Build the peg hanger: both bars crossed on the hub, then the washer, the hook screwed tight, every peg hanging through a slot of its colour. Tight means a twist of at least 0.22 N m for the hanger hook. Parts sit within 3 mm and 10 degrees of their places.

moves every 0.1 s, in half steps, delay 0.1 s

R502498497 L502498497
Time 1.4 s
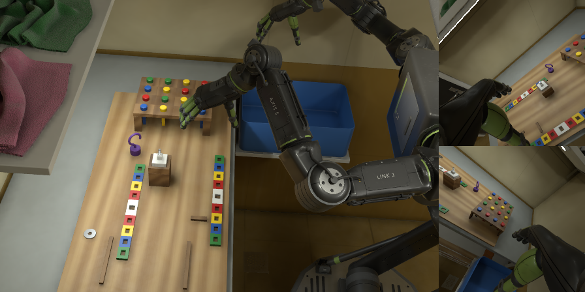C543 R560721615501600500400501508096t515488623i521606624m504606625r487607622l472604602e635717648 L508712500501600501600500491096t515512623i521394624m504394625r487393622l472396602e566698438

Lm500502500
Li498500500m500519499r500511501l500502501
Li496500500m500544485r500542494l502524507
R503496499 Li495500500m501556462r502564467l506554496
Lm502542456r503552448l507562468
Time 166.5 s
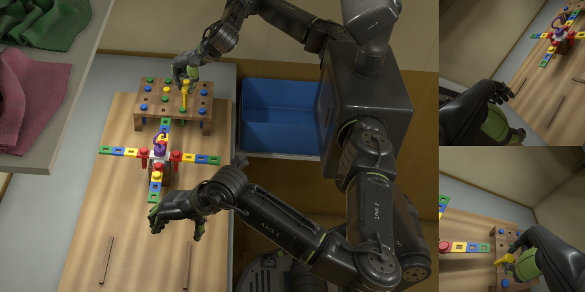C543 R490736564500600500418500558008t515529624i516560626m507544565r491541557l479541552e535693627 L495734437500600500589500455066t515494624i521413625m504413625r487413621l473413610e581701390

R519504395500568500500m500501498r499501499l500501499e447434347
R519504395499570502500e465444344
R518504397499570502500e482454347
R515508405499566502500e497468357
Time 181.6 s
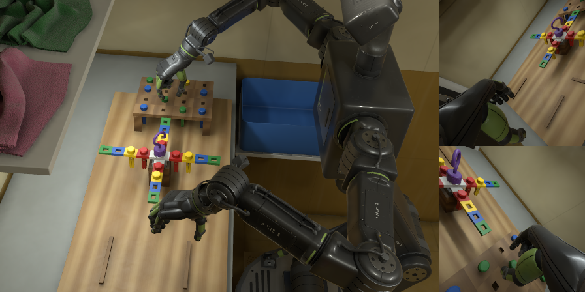C543 R479757588499600500406499466022t515521624i515573625m506544574r490540566l479539560e558695647 L495734437500600500589500455066t515494624i521413625m504413625r487413621l473413610e581701390

R533514595501534498500e563514527
R528514588500532500500
R524510574500528500500
R521512551501520498500
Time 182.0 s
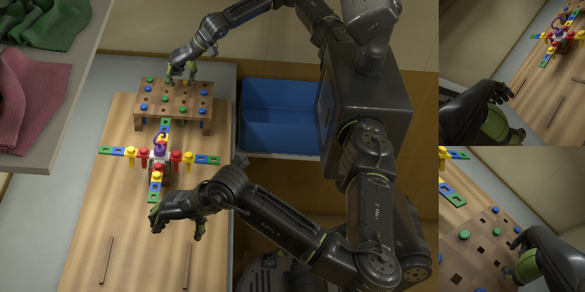C543 R486760609500600500400500492022t515521624i515573625m506544574r490540566l479539560e573699653 L495734437500600500589500455066t515494624i521413625m504413625r487413621l473413610e581702390

R515516530501512498500
R509510512
R505502503
hold
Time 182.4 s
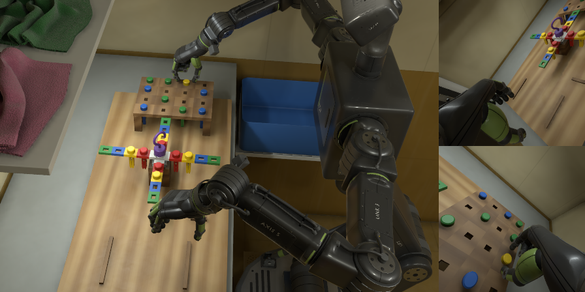C543 R489763617501600500400501502022t515521624i515573625m506544574r490540566l479539560e578701655 L495734437500600500589500455066t515494624i521413625m504413625r487413621l473413610e581702390

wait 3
R501498498
hold
R501498498
hold
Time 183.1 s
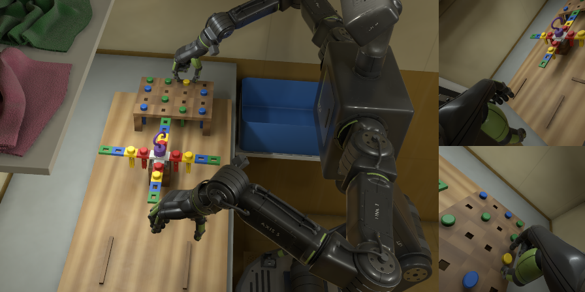C543 R489763617501600500400501502022t515521624i515573625m506544574r490540566l479539560e578701655 L495734437500600500589500455066t515494624i521413625m504413625r487413621l473413610e581702390

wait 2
R502502501t500505500i500495500
R502508501
Rt500505500i500495500
Rt500504500i500495500
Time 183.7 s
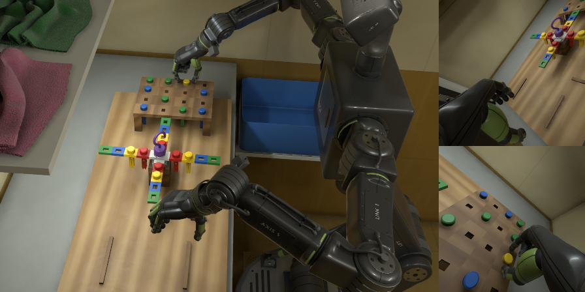C543 R489764617501600500400501502017t515524624i515570626m506544574r490540566l479539560e577701655 L495734437500600500589500455066t515494624i521413625m504413625r487413621l473413610e581702390

Rt500504500i500495500
Rt500504500i500495500
Rt500504500i500495500
R502496501t499504500i500494500
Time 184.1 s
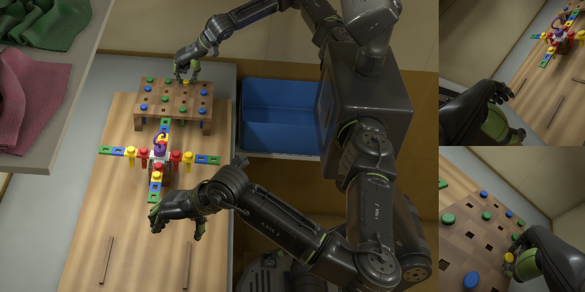C543 R489765617501600500400501502010t515529624i516564626m506544574r490540566l479539560e577701655 L495734437500600500589500455066t515494624i521413625m504413625r487413621l473413610e581702390

R502484501t500503499i500495499m500500499
R502468501t500508498i501492497m500500497r500500498l500500498
R503442499t502512496i502489496r500500497
R503422499m500500497l501500497
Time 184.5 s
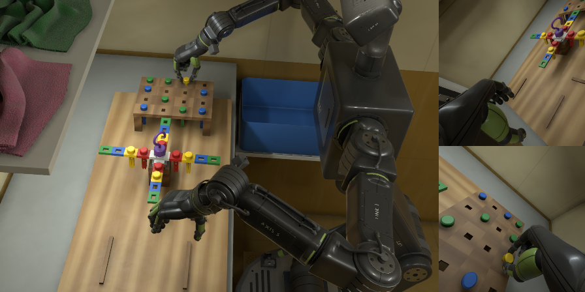C543 R489760617501600500400501502008t515529625i515562625m506544573r490540565l479539559e579700655 L495734437500600500589500455066t515494624i521413625m504413625r487413621l473413610e581702390

R501410498t502514496i502488496m500500497r500500497
R499406495t501513496m500500497r500500497l501501497
R497410477m500500497e481472494
R493422457t501514496i502487496m500500497r500500497l500500498e469464489
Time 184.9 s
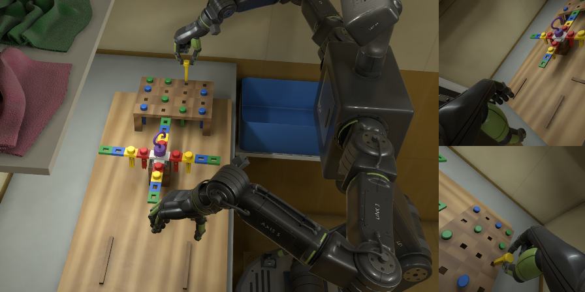C543 R489743616501600500400501502008t515530624i516562625m506544570r490540562l479540556e579698655 L495734437500600500589500455066t515494624i521413625m504413625r487413621l473413610e581702390

R487450430m500500497l500500498e453464482
R486480411500502500500m500500497r500501497l500500498e439470474
R485504401m500500497l500501498e433470468
R483518400
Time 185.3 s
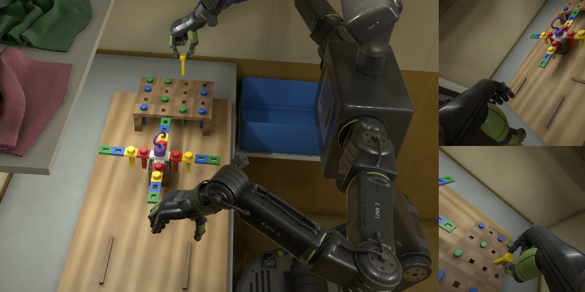C543 R486732602501600500400501502008t515530624i516562625m506544566r490540559l479540553e569691651 L495734437500600500589500455066t515494624i521413625m504413625r487413621l473413610e581702390

R483522400m500501498r500501498l500501498
R483522400499498502500
R483518400
R482514402m500500499r499502499e427484435
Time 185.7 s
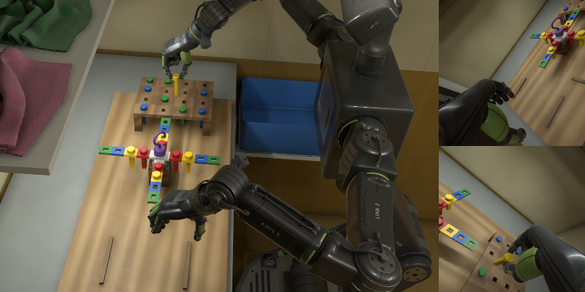C543 R481737577501600500400501502008t515530624i516562625m506545563r490542556l478541551e549686638 L495734437500600500589500455066t515494624i521413625m504413625r487413621l473413610e581701390

R481512401e429482427
R481508401e434486423
R482506407
R485506418
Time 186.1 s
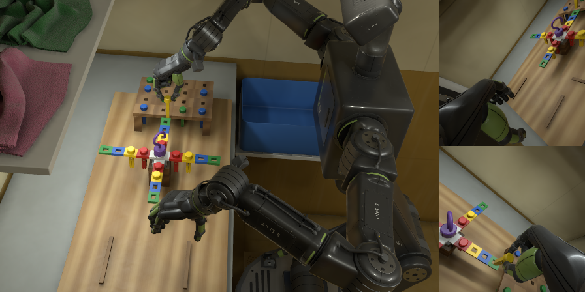C543 R477740555501600500400501502008t515530624i516562625m506545563r490543555l478541551e534683622 L495734437500600500589500455066t515494624i521413625m504413625r487413621l473413610e581701390

R495510444
R504510470
R506506490499500502500
hold
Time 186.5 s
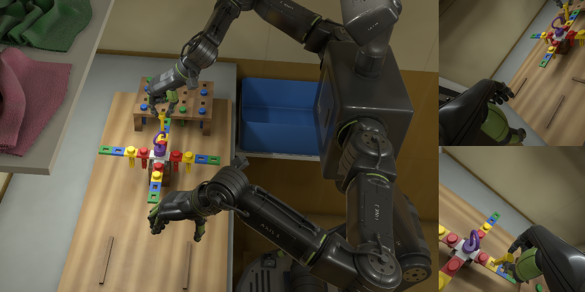C543 R476742544501600500400501502008t515530624i516562625m506545563r490543555l478541551e530683615 L495734436500600500589500455066t515494624i521413625m504413625r487413621l473413610e581701390

hold
hold
hold
hold
R502498504
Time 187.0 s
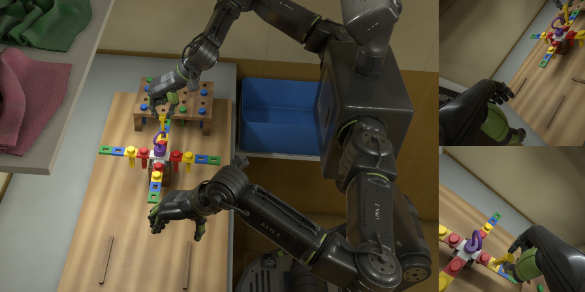C543 R476743544500600500400500502008t515530624i516562625m506545563r490543555l478541551e530684615 L495734437500600500589500455066t515494624i521413625m504413625r487413621l473413610e581701390

hold
R502498504t502514497
hold
hold
